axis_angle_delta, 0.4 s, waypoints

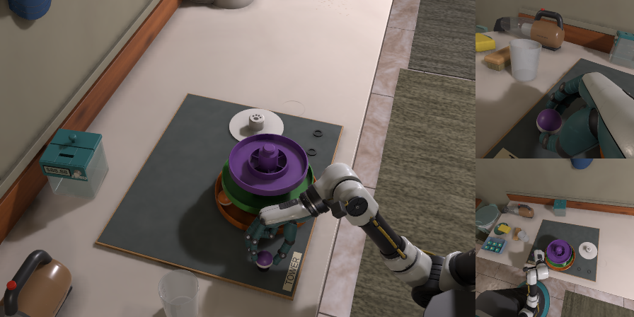R 501 -106 45, 11 56 -82, 93 23 29, 32, tips 15 22 124, 24 68 126, 6 68 125, -10 40 62, -21 39 57. Base. Camera 307 547 1035, 25 -65 -72, -93 -36 0

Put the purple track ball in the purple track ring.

position: 0.0 -1.1 8.5; rotation: 0.00 0.00 -1.00 9.0; gripper: 1.7; thumb: 0.2 1.5 -0.3; index: -0.1 -0.9 -0.2; middle: 0.0 -0.6 -0.2; ring: 0.0 0.0 -0.4; little: 0.0 0.1 -0.4
base: 0.0 0.0 0.0
